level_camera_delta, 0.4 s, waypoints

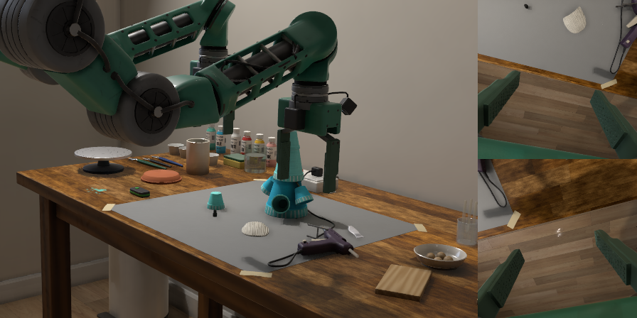R 127 298 1241, 0 100 0, 64 0 -77, 104. L -52 264 1586, 0 100 0, 64 0 -77, 104. Camera 529, 1 21 98, 100 -3 0

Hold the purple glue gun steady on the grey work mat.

R507496513502492499460 L513498502501501499460
